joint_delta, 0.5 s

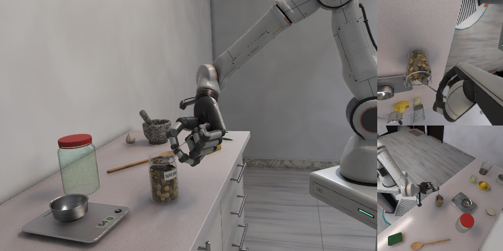R joints 40 11 118 36 81 78, 596 -137 160, 89 43 -14, -34 45 -83, 0, tips 27 56 154, 29 74 156, 9 64 89, -15 61 79, -31 59 73. Torso joints 526. Camera 882 684 430, -36 -90 -23, -92 39 -6

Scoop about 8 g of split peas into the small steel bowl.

R469401591542361438500t503513493i500487492m500500500r501500500l501500500
